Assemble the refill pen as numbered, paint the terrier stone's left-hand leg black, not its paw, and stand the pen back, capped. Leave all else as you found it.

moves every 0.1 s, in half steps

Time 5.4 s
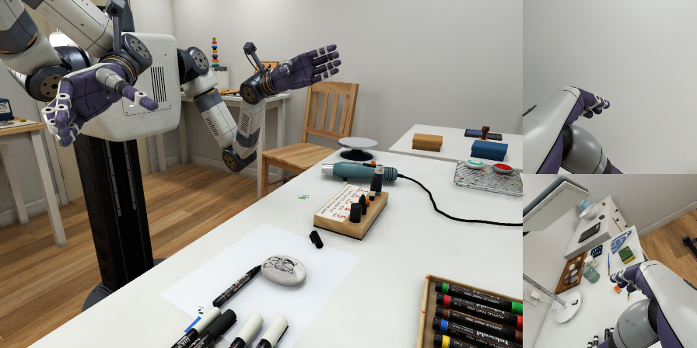C520 R447519361563536431424509436096t515488623i521606624m504606625r487607622l472604602e388450377 L525504436513488402408536484096t515512623i521394624m504394625r487393622l472396602e480585527

hold
Lm500502500
Li498500500m500519499r500511501l500502501
Li496500500m500544485r500542494l502524507
Li495500500m502555462r502563467l506554496
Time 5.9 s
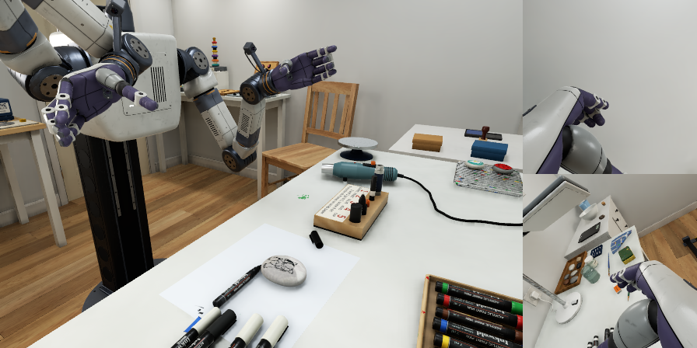C520 R447519361563536431424509436096t515488623i521606624m504606625r487607622l472604602e388450377 L525504436513488402408536484091t515512623i519395624m504417622r487410622l472403606e480585527

Lm502540457r503550448l507561468
Li498500500m502517469l505538455
Ll501511465
Lm500501494l500500486
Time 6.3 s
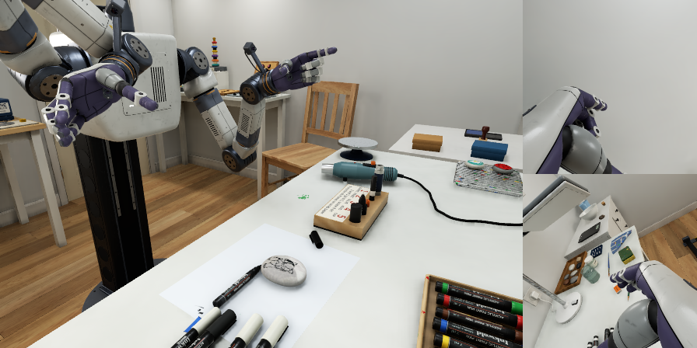C520 R447519361563536431424509436096t515488623i521606624m504606625r487607622l472604602e388450377 L525504436513488402408536484071t515512623i515395624m506456578r490460571l478462564e480585527

Lm500500496r500500495l501500495
Rm500498500 Ll501499497
Ri498500500m500481499r500489501l500498501 Lr500500498l501500498
Ri496500500m500456485r500458494l502476507 Lr500500499l500499499
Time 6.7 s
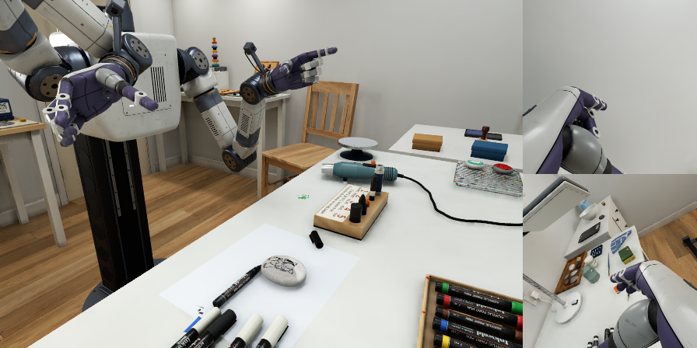C520 R447519361563536431424509436096t515488623i520606624m504593625r487599622l472602603e388450377 L525504436513488402408536484072t515512623i515395624m506456575r490460567l479462560e480585527

Ri495500500m502445462r502437467l506446496
Rm502460456r503450448l507439468
Ri498500500l505462455
Rl501489465
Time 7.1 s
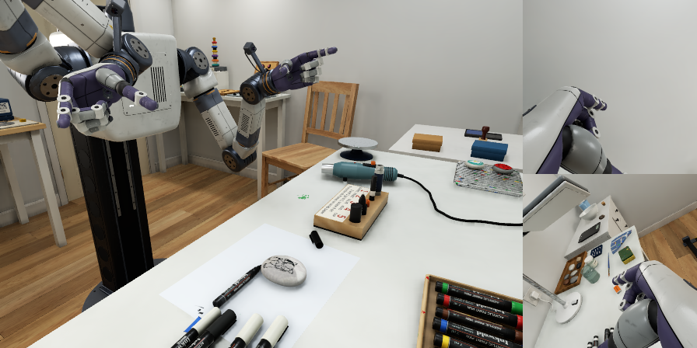C520 R447519361563536431424509436071t515488623i516605624m506544580r490540572l479537570e388450377 L525504436513488402408536484072t515512623i515395624m506456575r490460566l479461560e480585527

Rm500499494l500500486
Rm500500495r500501495l501500495
Rl501501497
R500498497501502496500l500501497
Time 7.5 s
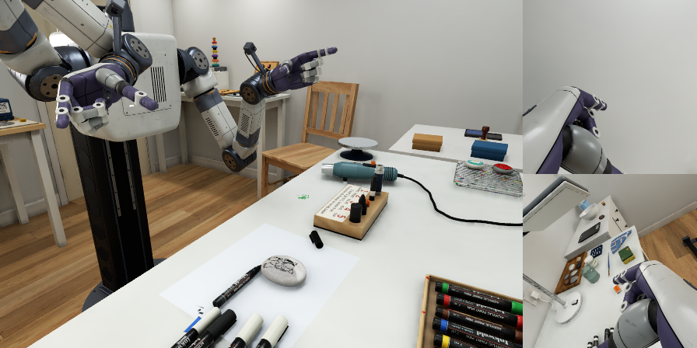C520 R447519361563536431424509436072t515488623i515605624m506544574r490540567l479538561e388450377 L525504436513488402408536484072t515512623i515395624m506456575r490460566l479461560e480585527

R497494491503504489500l500501499
R496488487504508479500
R492484480506512472500e468502496
R490480476507514465500e462502495
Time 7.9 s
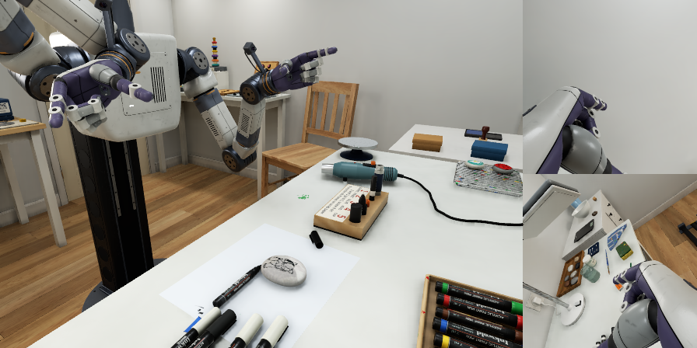C520 R446516358563529428423522440072t515488623i515605624m506544574r490541566l479539560e384450376 L525504436513488402408536484072t515512623i515394624m506456575r490460566l479461560e480586527

R487476470510518456500e449504494
R485472467512520446500e441512488
R482470462515524438500e432516488
R478470457516526431500e425522487
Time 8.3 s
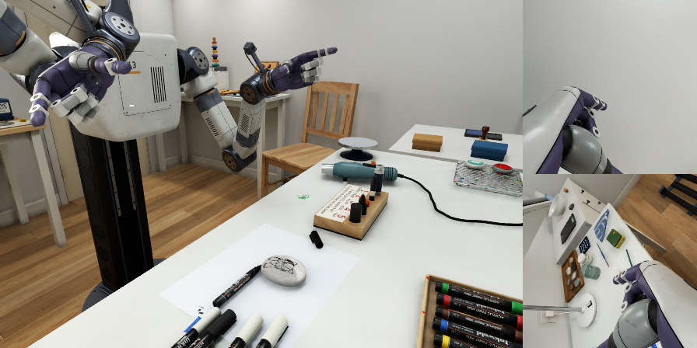C520 R443511352560513421429553454072t515488623i515605624m506544574r490541566l479539560e374452374 L525504436513488402408536484072t515512623i515394624m506456575r490460566l479461560e480585527

R473470456518530424500e419530487
R471468453520532415500e414538487
R469470452522534411500e414546487
R468474450525536405500e414554487
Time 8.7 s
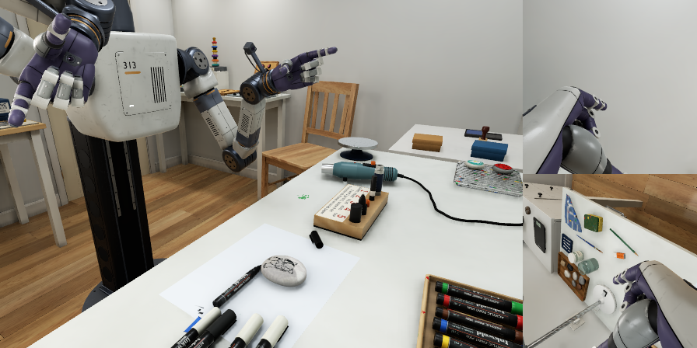C520 R438505344548497412455585472072t515488623i515606624m506544574r490541566l479539560e358458372 L525504436513488402408536484072t515512623i515394624m506456575r490460566l479461560e480585527

R464482452528540400500e417564487
R461490452530542400500e419570487
R457502453532546401500e428574490
R454516459533548405500e434576492
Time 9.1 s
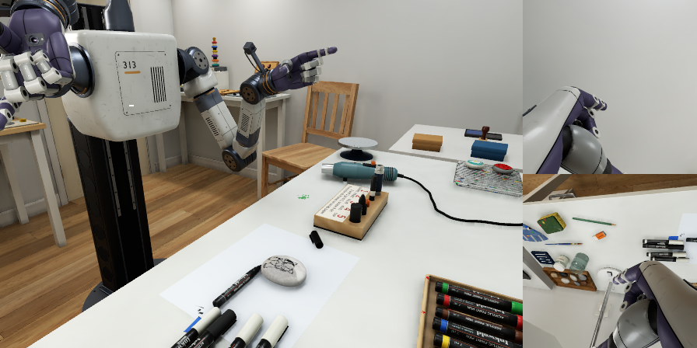C520 R429503333513495401519598497072t515488623i515606624m506544574r490541566l479539560e344471369 L525504436513488402408536484072t515512623i515394624m506456575r490460566l479461560e480585527

R454532464535552407500e445576495
R461544471537554413500e455574494
R470554479540554413500e463576494
R485558487543554415500e473578490
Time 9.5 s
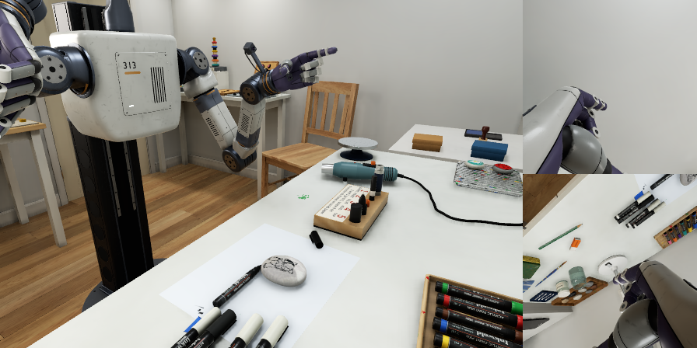C520 R421512328483521404570572503072t515488623i515606624m506544574r490541566l479539560e334485368 L525504436513488402408536484072t515512623i515394624m506456575r490460566l479461560e480586527

R501560496543552415500e483578489
R518562504547552417500e493580484
R535562513549550418500e503578483
R552556519553546420500e513576479
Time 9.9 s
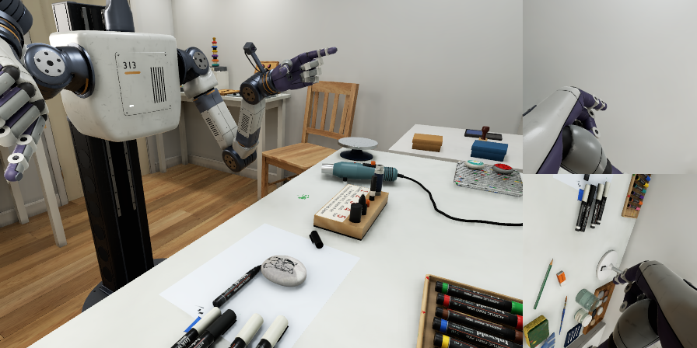C520 R423524329475555420594533493072t515488623i515606624m506544574r490541566l479539560e333500365 L525504436513488402408536484072t515512623i515394624m506456575r490460566l479461560e480585527

R566548527553544423500e526574478
R580538533554542427500e536570476 Le500500503
R589530542556540431500e545560475
R597518547554536435500e551550475
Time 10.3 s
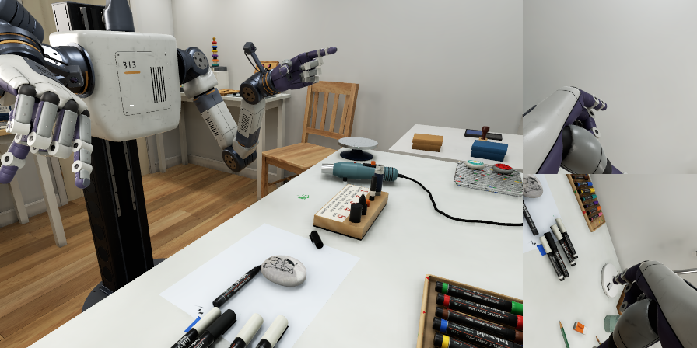C520 R440533338494589455594489467072t515488623i515606624m506544574r490541566l479539560e339513361 L525504436513488402408536484072t515512623i515394624m506456575r490460566l479461560e480585527

R603510553556532440500e560542475
R604500557554528444500e564534476
R601492560553526451500e567524476
R600486564551524455500e572516479
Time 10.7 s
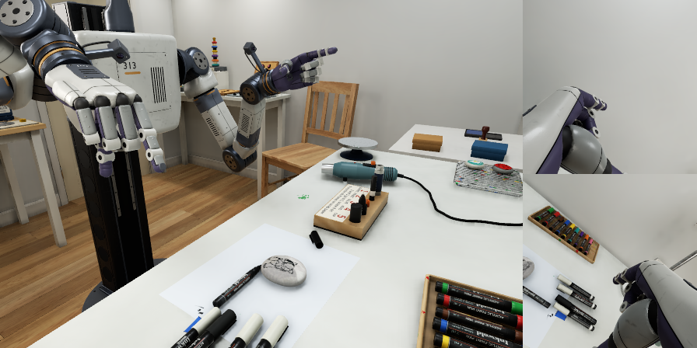C520 R460534350521597486579475444072t515488623i515606624m506544574r490541566l479539560e351520357 L525504436513488402408536484072t515512623i515394624m506456575r490460566l479461560e481586527

R594482564550524459500e571510481
R590480563547522465500e574504484
R582482560544520471500e564498485
R573480557541520473500e561492488
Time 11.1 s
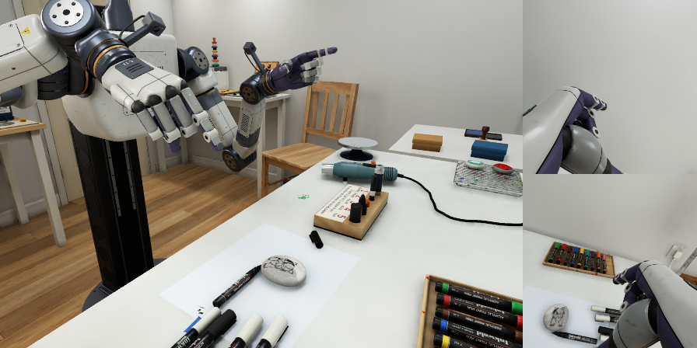C520 R477530362542590510565478427072t515488623i515606624m506544574r490541566l479539560e364521353 L525504436513488402408536484072t515512623i515394624m506456575r490460566l479461560e480585527

R565482554537518478500e558490491
R559480551534518480500e561488493
R555482547531516483500e558484496
R548484543528514486500e551484498
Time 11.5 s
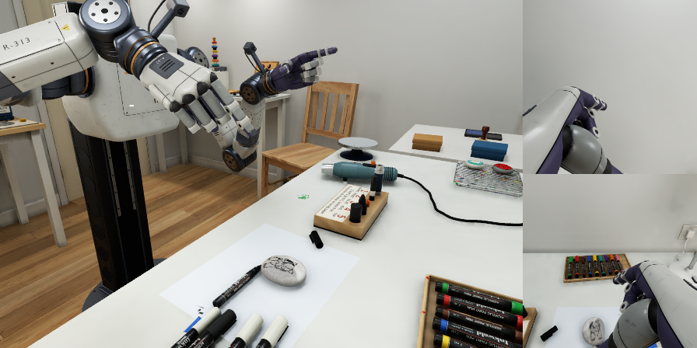C520 R489526372554581523554488416072t515488623i515606624m506544574r490541566l479539560e375519352 L525504436513488402408536484072t515512623i515394624m506456575r490460566l479461560e480585527

R542486540524512487500e542482497
R535486536521512490500e537484497
R529488530517510492500e534482500
R524490524514508494500e528486500
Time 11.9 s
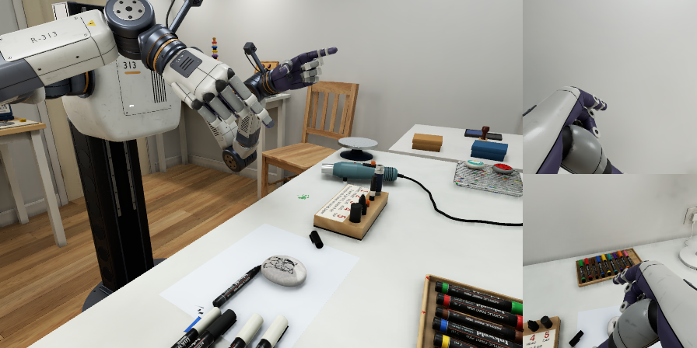C520 R495523379561574529547496412072t515488623i515606624m506544574r490541566l479539560e382516352 L525504436513488402408536484072t515512623i515394624m506456575r490460566l479461560e480585527

R520492520511506494500e524486502
R515494516510504496500e518488502
R510494510506504497500
hold
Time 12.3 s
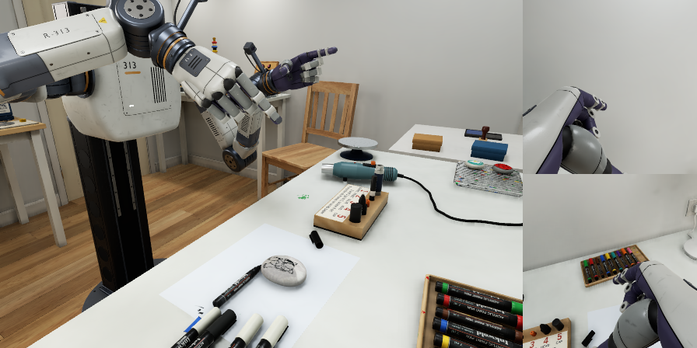C520 R498522381563571531544500410072t515488623i515606624m506544574r490541566l479539560e386513352 L525504436513488402408536484072t515512623i515394624m506456575r490460566l479461560e480585527

hold
R500500500
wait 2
B500503500
B500512500
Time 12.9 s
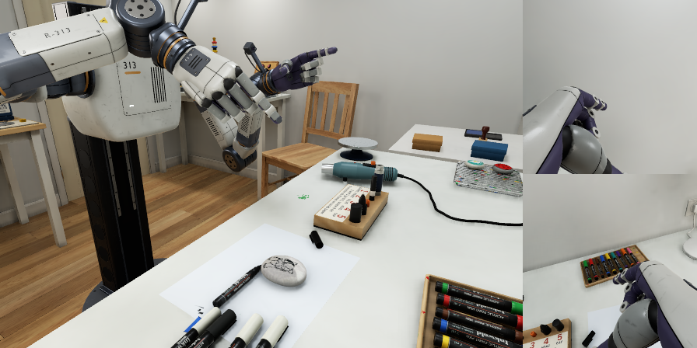C520 R498522382563571531544500410072t515488623i515606624m506544574r490541566l479539560e386513352 L525504437513488402408536484072t515512623i515394624m506456575r490460566l479461560e481585527

B500526500
B500541500
B500552501
B500561501
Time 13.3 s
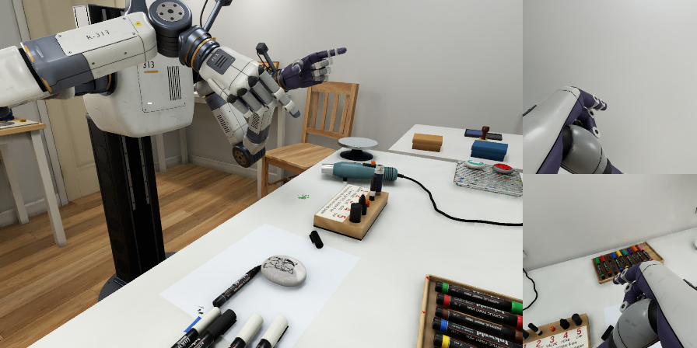C520 R506522393563571531544500410072t515488623i515606624m506544574r490541566l479539560e394513364 L533504448513488402408536484072t515512623i515394624m506456575r490460566l479461560e488585539

B500565501
B500565500
B500559500
R499500499 B500552501
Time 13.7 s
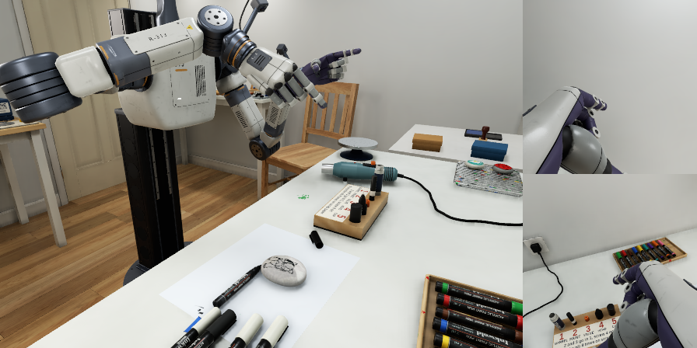C520 R521522416563571531544500410072t515488623i515606624m506544574r490541566l479539560e409513385 L548504471513488402408536483072t515512623i515394624m506456575r490460566l479461560e503585561

B500542501
B500528500
B500514500
hold
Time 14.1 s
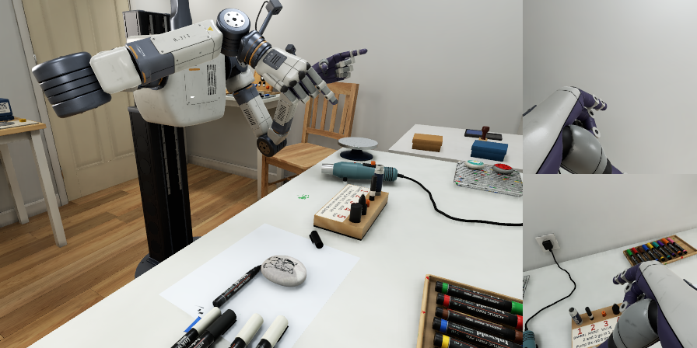C520 R529522427563571531544500410072t515488623i515606624m506544574r490541566l479539560e417513396 L556504482513488402408536483072t515512623i515394624m506456575r490460566l479461560e510585572

hold
hold
hold
hold
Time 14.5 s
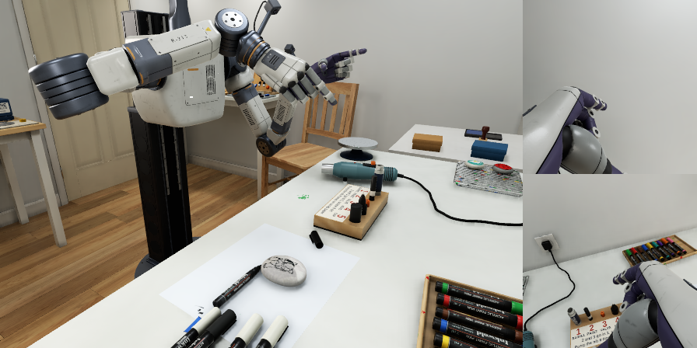C520 R528522426563571531544500410072t515488623i515606624m506544574r490541566l479539560e417513396 L555504481513488402408536483072t515512623i515394624m506456575r490460566l479461560e510585572

hold
hold
hold
R500508500e500508500 L500508500e500508500
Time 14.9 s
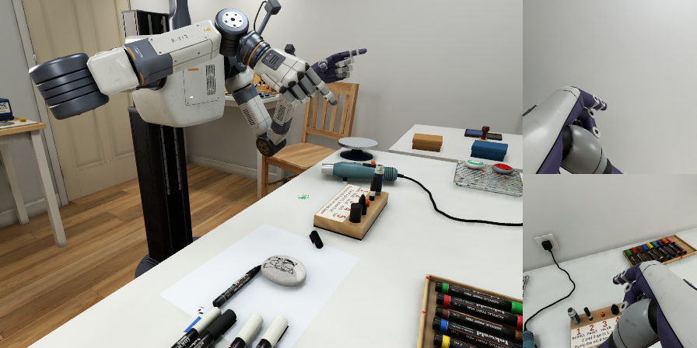C520 R528522426563571531544500410072t515488623i515606624m506544574r490541566l479539560e417513396 L555504482513488402408536483072t515512623i515394624m506456575r490460566l479461560e510585572

R500522500e500522500 L500522500e500522500
R500536500e500536500 L500536500e500536500
R500540500e500540500 L501540499e501540499
R500530500e500530500 L500530500e501532499
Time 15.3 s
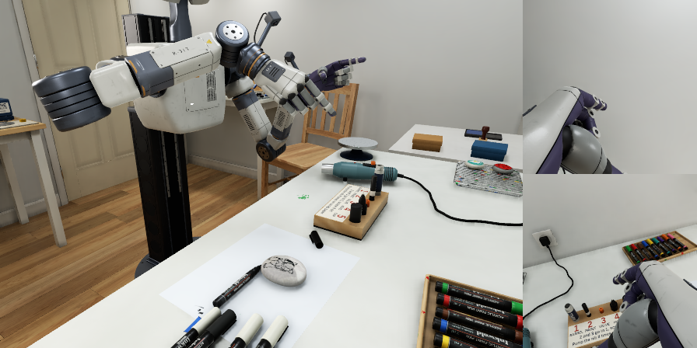C520 R528528426563571531544500410072t515488623i515606624m506544574r490541566l479539560e417519396 L555510481513488402408536483072t515512623i515394624m506456575r490460566l479461560e510591572

hold
R500502500 L499502501
hold
hold
hold
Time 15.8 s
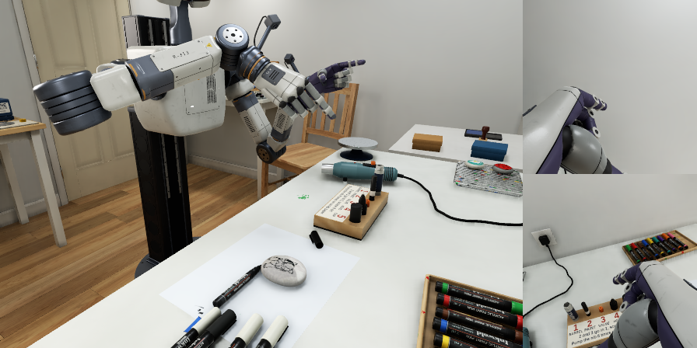C520 R528529426563571531544500410072t515488623i515606624m506544574r490541566l479539560e417521396 L555511482513488402408536483072t515512623i515394624m506456575r490460566l479461560e510593572

R528532492500516500500t500510502i500490502 L513534482523506509500t500490502i500510502
R557562481500534500500t500512501i500489501 L527566465544512519500t500488501i500511501
R581588477500544500500t500513501i500486501 L540590452559514523500t500487501i500514501
R584588477500544500500t500511500i500489500 L541592451561514524500t500489500i500511500
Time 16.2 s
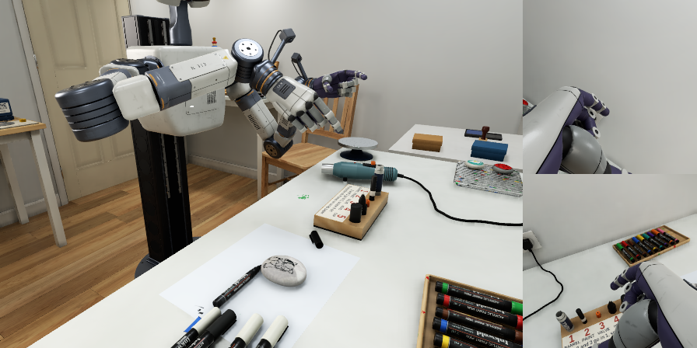C520 R535536424567571523533500405056t515498625i515595625m506544574r490541566l479539560e426525398 L558519477509505401405531493056t515502625i515405625m506456575r490460566l479461560e520587577

R582588484500536500500t500511500i500488500e595538533 L537592449563516525500t500489500i500512500e585430509
R576580489500526500500t500511500i500489500e580534533 L536590448562516526500t500489500i500511500e578428494
R552556496499514499500t500511500i500488500e551522523 L539592448561516524500t500489500i500512500
R525528500t500510500i500488500 L537592447556514523500t500490500i500512500
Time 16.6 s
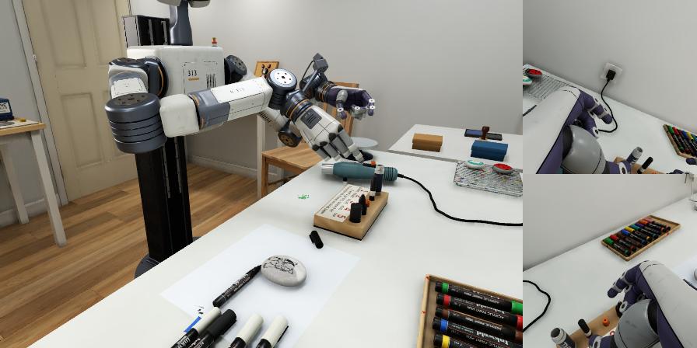C520 R551553421570571508512500401033t515513625i515578626m506544574r490541566l479539560e442531404 L566540467494548412402512514033t515487625i515422626m506456575r490460566l479461560e534574576

Rt500509500i500489500 L532592446542512517500t500491500i500512500
R499498499500500500500t500509500i500495500 L526588449527506510500t500491500i500505500
Rt500502499i500495499 L516564465513504504500i500503500
Rt501516496i502481495m500500498r500500498l500500498 Lt501490498i501513497m500500498r500499499l500500499
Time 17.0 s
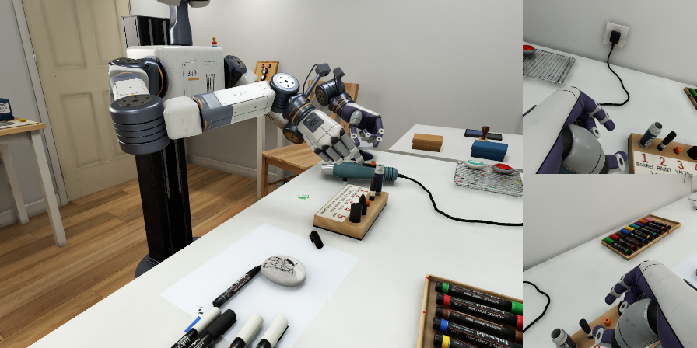C520 R551553420570571508511500401018t515523625i516569625m506543574r490541566l479539560e442532404 L570557458484564425402500521017t515476625i516431626m506456575r490460566l479461560e537571569

Rt500504499i500495499m501500500r500500499l500500499 Lt500496500i500503500m500500499
Rt501517496i501486496m500500498r500500498l500500498 L499498501t501488497i501511497m500500499
Rt499495502i498510503m500500501r500500501l500500501 Lt502477492i503520492m500500497r500500497l500500498
R510510501 Lt499502501i499496501m500500501r500500501l500500501
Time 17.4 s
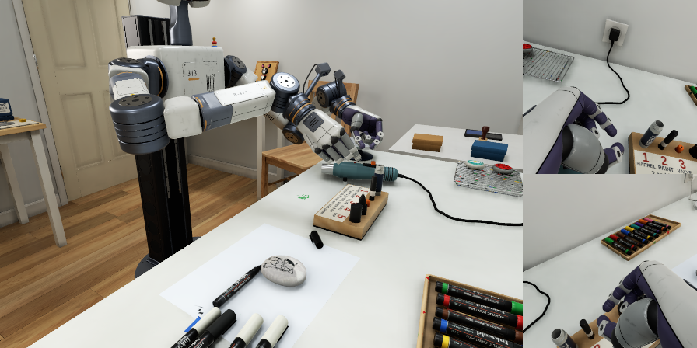C520 R551553420570571508511500401000t516535622i516556623m506543572r490540565l479539558e442532404 L570557458484564425402500521000t516462621i517447622m506456572r490459565l479461559e536571569

R525528506m500500502 Ll500500501
R540544509i500504500
R545550509t500499500
R542544506 Lt500502500
